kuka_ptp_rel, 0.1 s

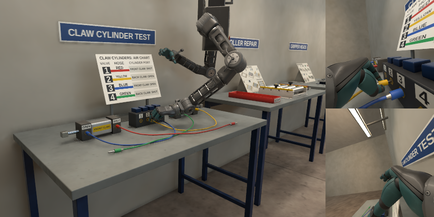R joints -1 15 -34 126 80 -49 -12, 299 119 395, -34 85 -41, 60 53 60, 96, tips 15 -12 123, 21 106 124, 4 106 125, -13 107 122. L joints -46 30 3 94 85 34 -9, 304 503 42, 69 2 -72, -48 -74 -47, 2, tips 15 -34 124, 16 -58 126, 6 -45 63, -10 -43 55. Torso joints 538. Base. Camera -112 1824 413, 25 -94 -21, -97 -26 1

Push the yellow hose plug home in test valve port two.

R: PTP_REL {A1 0.07, A2 0.01, A3 0.05, A4 -0.03, A5 0.06, A6 -0.04, A7 -0.01}
L: PTP_REL {A1 0.16, A2 -0.02, A3 -0.04, A4 -0.08, A5 0.03, A6 -0.04, A7 -0.04}
L: GRIP(0.0)
